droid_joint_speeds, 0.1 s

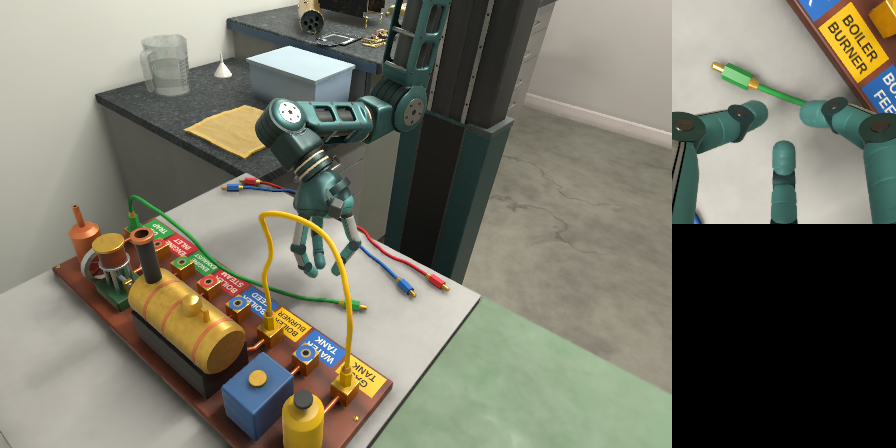R joints 8 1 101 54 -111 63, 402 85 68, 24 29 -93, 48 -87 -15, 29, tips 0 -23 153, 19 11 152, -20 11 152. Torso joints 833. Base. Camera 806 468 581, -59 -53 -61, -69 72 5

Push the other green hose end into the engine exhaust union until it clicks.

[-0.03, 0.20, -0.50, 0.50, 0.00, 0.38, 0.81, 0.000, 0.000, 0.000, 0.000, 0.000, 0.000, 0.000, 0.000, 0.000, 0.000, 0.000, 0.000, 0.00]
